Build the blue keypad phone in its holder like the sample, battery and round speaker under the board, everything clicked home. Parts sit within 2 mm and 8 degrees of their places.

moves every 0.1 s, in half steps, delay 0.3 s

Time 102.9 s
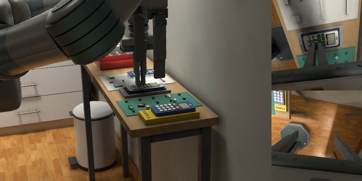C520 R503579501500600500529500404128e475536425 L498631627500600500597500526008e450555696

hold
hold
hold
hold
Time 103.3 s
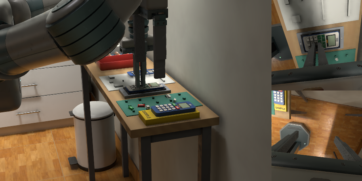C520 R503579501500600500529500404128e475536425 L498632627500600500596500527008e450555697

L497498501500500500505
hold
hold
L499498502
L499494502e501492498
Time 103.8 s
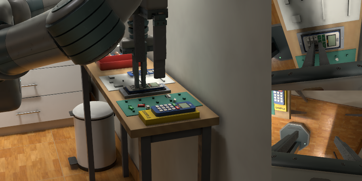C520 R503579501500600500529500404128e475536425 L498633627500600501596500527013e450555697

L499486502
L500482496498506499500
L500482487498516499500
L502488468500534500507
L508492446500554500500
L510496427500574500500
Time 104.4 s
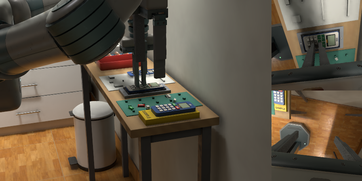C520 R503579501500600500529500404128e475536425 L498631627500600500596500527013e450554696

L513498416500586500500
L514502409500592500500
L515504408500594500500e556504427
L515510408500594500500
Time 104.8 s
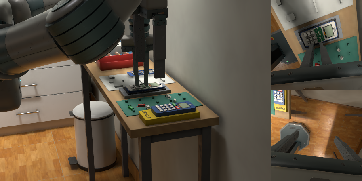C520 R503579501500600500529500404128e475536425 L499630620500600500600500503020e454554692

L515512408498594499500
L513516411498590499500
L512518417498586499500
L510516432499572497500
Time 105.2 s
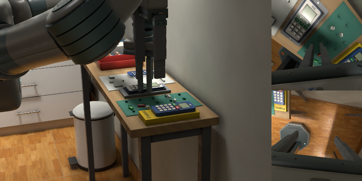C520 R503579501500600500529500404128e475536425 L502631606500600500589501454020e463554681

L508512451501552498500
L504510469501532498500
L501510485500516500500
L498510495
